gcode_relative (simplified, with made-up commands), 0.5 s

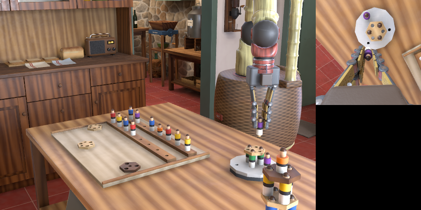R 317 501 148, 0 1 -100, 96 -29 0, 18. Base. Camera 981 1478 537, -30 -91 -28, -95 32 -2

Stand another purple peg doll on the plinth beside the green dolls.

G91 G1 X-0.3 Y-0.8 Z-47.7 A-0.4 B-0.3 C0.0 S0.4
